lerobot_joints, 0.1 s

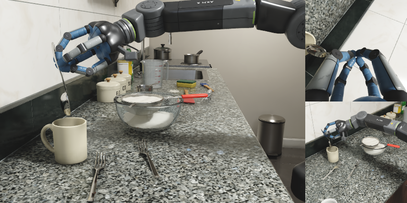R joints -70 42 -32 57 -97 -46 131, 387 715 1142, 4 92 -39, 43 33 84, 4, tips 0 -9 145, 10 -1 145, -3 11 145, -12 1 145. Camera -259 973 1218, 77 -60 -23, -61 -79 1
{"j1.pos": -69.8, "j2.pos": 42.4, "j3.pos": -31.7, "j4.pos": 56.8, "j5.pos": -96.8, "j6.pos": -46.3, "j7.pos": 131.4, "grip.pos": 3, "thumb_x.pos": 0.0, "thumb_y.pos": -9.3, "thumb_z.pos": 145.4, "index_x.pos": 9.5, "index_y.pos": -1.3, "index_z.pos": 145.0, "middle_x.pos": -2.6, "middle_y.pos": 11.1, "middle_z.pos": 144.7, "ring_x.pos": -11.8, "ring_y.pos": 0.8, "ring_z.pos": 145.0}

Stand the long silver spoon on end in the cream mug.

{"j1.pos": -70.2, "j2.pos": 40.8, "j3.pos": -30.6, "j4.pos": 61.6, "j5.pos": -94.8, "j6.pos": -44.7, "j7.pos": 123.5, "grip.pos": 0, "thumb_x.pos": 0.0, "thumb_y.pos": 0.5, "thumb_z.pos": 139.6, "index_x.pos": -3.8, "index_y.pos": -0.2, "index_z.pos": 137.1, "middle_x.pos": -0.1, "middle_y.pos": -1.0, "middle_z.pos": 138.3, "ring_x.pos": 0.4, "ring_y.pos": -0.3, "ring_z.pos": 137.7}
